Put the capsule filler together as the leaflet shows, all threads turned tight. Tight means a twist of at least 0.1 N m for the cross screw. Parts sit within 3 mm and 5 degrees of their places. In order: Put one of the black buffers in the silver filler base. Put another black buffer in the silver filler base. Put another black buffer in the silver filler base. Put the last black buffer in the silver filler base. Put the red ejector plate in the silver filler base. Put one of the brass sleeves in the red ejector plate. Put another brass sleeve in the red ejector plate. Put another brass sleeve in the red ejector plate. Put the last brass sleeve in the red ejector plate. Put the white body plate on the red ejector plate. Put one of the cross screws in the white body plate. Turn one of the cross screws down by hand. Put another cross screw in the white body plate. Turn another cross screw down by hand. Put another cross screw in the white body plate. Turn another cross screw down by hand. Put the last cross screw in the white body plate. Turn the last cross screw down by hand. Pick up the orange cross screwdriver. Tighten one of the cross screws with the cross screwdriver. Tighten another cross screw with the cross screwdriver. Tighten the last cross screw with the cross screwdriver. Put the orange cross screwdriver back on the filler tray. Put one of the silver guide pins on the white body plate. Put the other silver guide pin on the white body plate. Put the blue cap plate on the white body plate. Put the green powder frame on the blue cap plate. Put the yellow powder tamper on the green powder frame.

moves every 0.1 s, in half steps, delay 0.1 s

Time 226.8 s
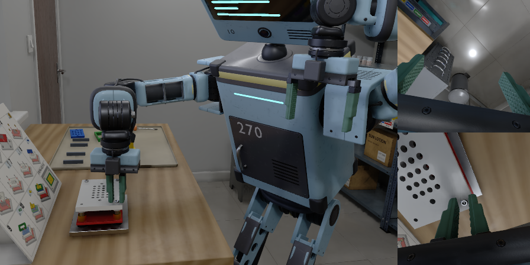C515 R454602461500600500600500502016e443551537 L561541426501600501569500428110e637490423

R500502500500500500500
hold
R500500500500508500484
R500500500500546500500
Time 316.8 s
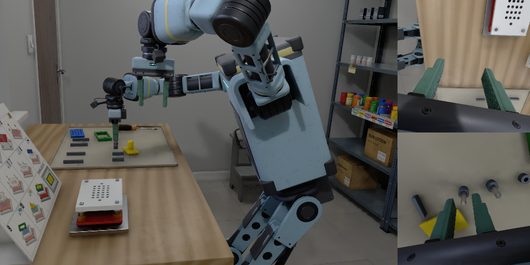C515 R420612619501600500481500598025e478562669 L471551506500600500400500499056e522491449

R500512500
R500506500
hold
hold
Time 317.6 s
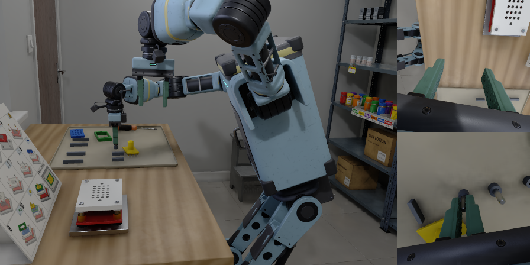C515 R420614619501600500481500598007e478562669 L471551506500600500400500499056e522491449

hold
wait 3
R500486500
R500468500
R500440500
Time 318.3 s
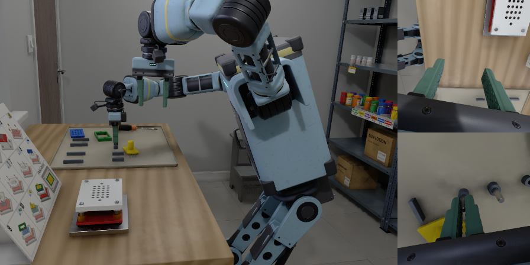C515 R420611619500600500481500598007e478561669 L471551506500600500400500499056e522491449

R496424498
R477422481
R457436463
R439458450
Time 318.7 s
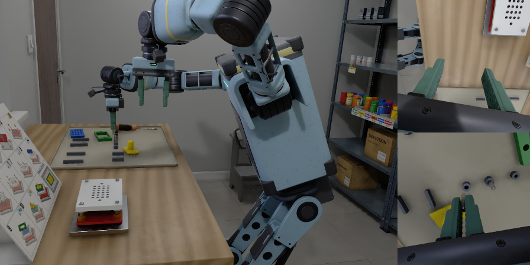C515 R417597616501600499481501598007e476555667 L471551506500600500400500499056e522491449

R436478448
R449490458
R467494473
R483496487
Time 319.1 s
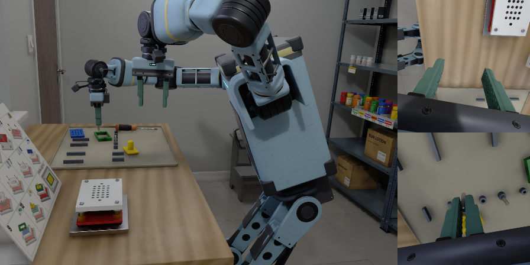C515 R405592606501600500481500598007e469548647 L471551505500600500400500499056e522491449

hold
hold
hold
B500500502
B500500509
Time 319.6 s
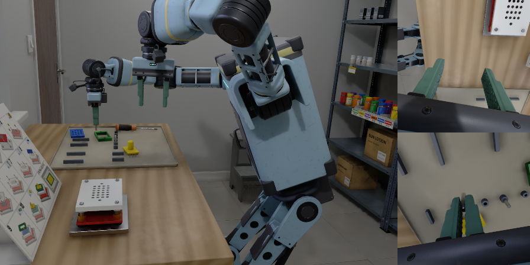C515 R404592606501600500481500598007e468548646 L471551506500600500400500499056e523491449

B500499519
B500498530
B499498540
B499497549
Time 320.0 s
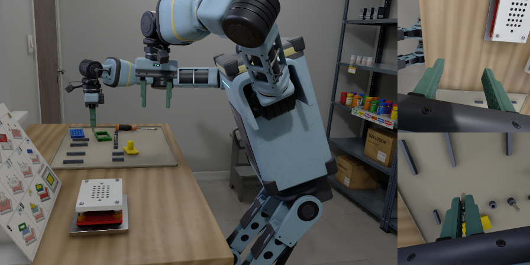C515 R402592595501600500474500597007e462548638 L476551500500600500400500492056e533491446

B499497556
B500496563
B500496569
B500496574
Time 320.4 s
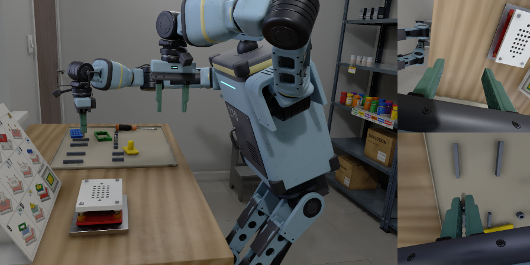C515 R400592568501600500458500591007e452548620 L490551487500600500403500475056e556491444

B499496578
B499496580
B499496581
B499495580
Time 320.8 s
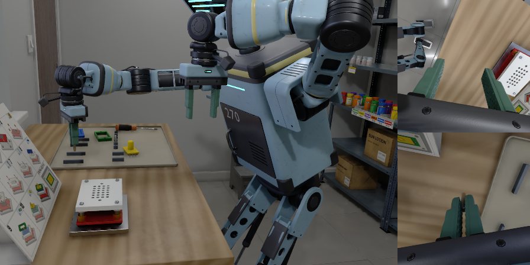C515 R404592536501600500440500580007e445548600 L509551475500600500410500456056e579491446

B499495579
B500496576
B500496572
B500496566
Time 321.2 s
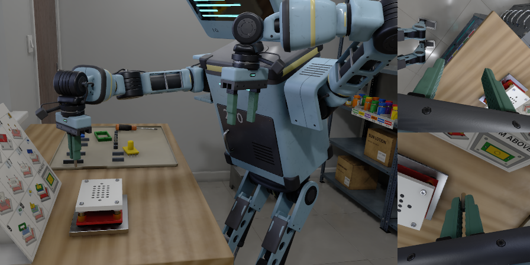C515 R419592497501600500421500562007e441548567 L536551466500600500425500434056e614491458

B499497559
B499497551
B499498543
B500498534
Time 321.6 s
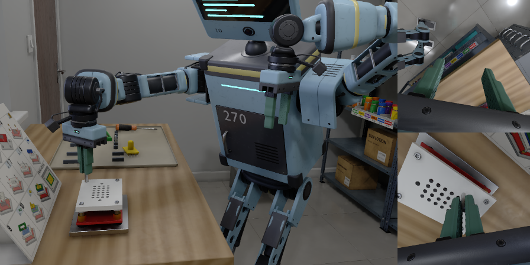C515 R432592477501600501413500549007e443548552 L552551464500600500436500423056e628491466

B500499524
B500499514
hold
hold
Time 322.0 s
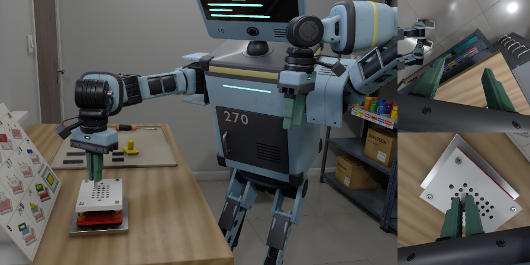C515 R440592467500600500409500542007e445548543 L561551463500600500443500418056e637491472

hold
hold
hold
R514510484
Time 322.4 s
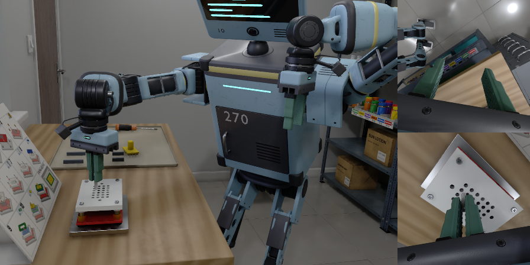C515 R440592467501600500409500542007e445548543 L561551463500600500442500418056e636491472

R525520471
R520522476
R506516491
R500512500
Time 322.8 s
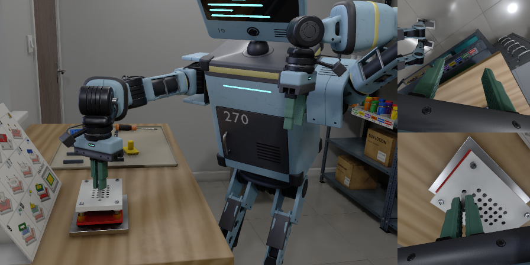C515 R444596463500600501409500542007e449549539 L561551463500600500442500418056e636491472

R499510503
R500510500
R500512500
R500516500
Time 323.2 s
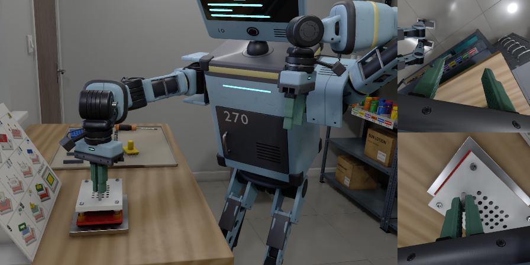C515 R443598463501600500409500542007e449550540 L561551464500600500442500418056e636491472

R501518502
hold
R502504499
hold
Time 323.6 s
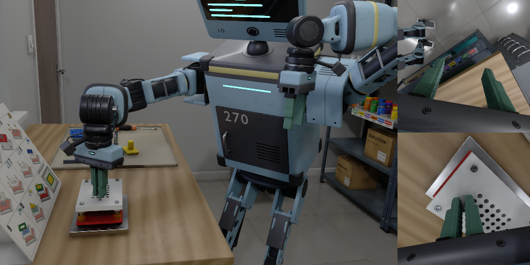C515 R443600463500600500409500542007e449551540 L561551464500600500442500418056e636491472

hold
R500504500500500500517
hold
hold
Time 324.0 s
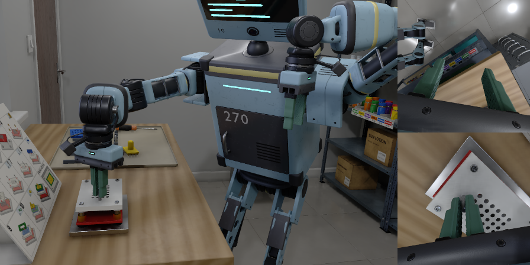C515 R443601463500600501409500542022e449551540 L561551464500600500442500418056e636491472

hold
R500488500
R500472500
R498452508
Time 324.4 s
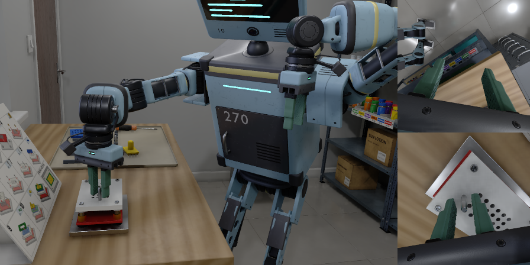C515 R443599463500600500409500542024e449551540 L561551464500600500442500418056e636491472

R496434524
R490442548
R486474581
R482502605
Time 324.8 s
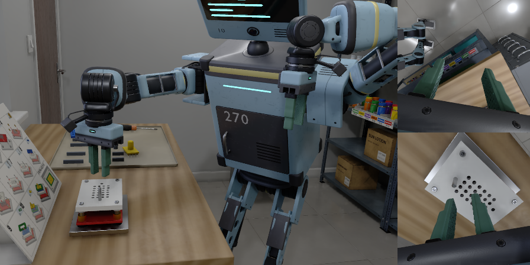C515 R442587473500600500409500542024e439548549 L561551463500600500442500418056e637491472

R480512613502498499500e429512606
R480512613e438502610
R483512614
R483512614
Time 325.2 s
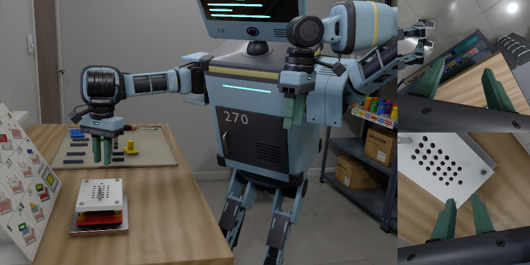C515 R438590498500600500409500541024e426550572 L561551464500600500442500418056e637491472

R480512613
R478512614501498497500
R480512613
R477510612
